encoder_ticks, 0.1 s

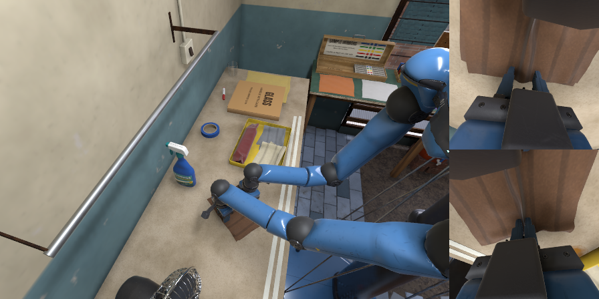R joints -15 12 88 2 -97 -31, 506 -91 855, 5 5 -100, 72 -69 0, 8. L joints -22 36 51 2 -88 -111, 592 1 858, -3 -3 -100, -73 68 0, 40. Torso joints 742. Base. Camera 453 464 1845, 18 -64 -75, -97 -26 -1
1874,2185,3049,2070,949,1698,8,1800,2459,2626,2074,1050,781,40,742,0,0,2048

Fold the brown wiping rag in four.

1874,2184,3043,2070,955,1698,7,1801,2455,2632,2074,1047,779,44,742,0,0,2048
